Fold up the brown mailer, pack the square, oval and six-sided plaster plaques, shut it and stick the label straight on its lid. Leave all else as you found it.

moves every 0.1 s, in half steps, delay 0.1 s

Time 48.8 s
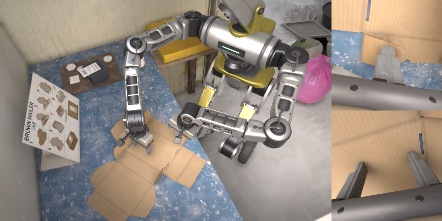C552 R460744384499600499420500560067e459663452 L498735394479597514420475554000e577682362

L461494414483500473500
L475504409485500477500
L513508415491500488500
L549512424
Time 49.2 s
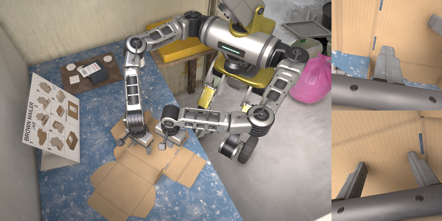C552 R460744384499600499420500560067e459663452 L491731375499600501417499556000e565674368

L569514434500500503500
L574514443503500502500
L579514444503500502500
L579516447
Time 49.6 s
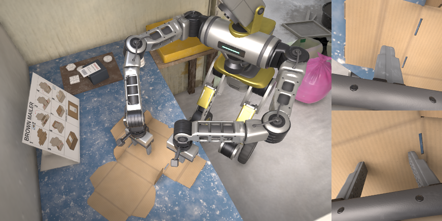C552 R460744384499600499420500560067e458663452 L507733361498600502417497556000e582675359

L570524452502500501500
L557536460503500502500
L535546473502500501500
L514548488
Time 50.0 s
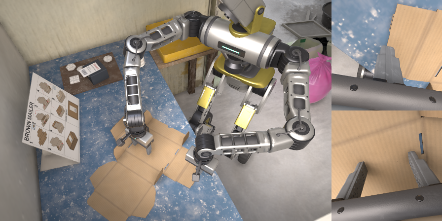C552 R460744384499600499420500560067e458663452 L520738352496600503417495556000e594677356

L502530497
L500512500
hold
hold
L492504504
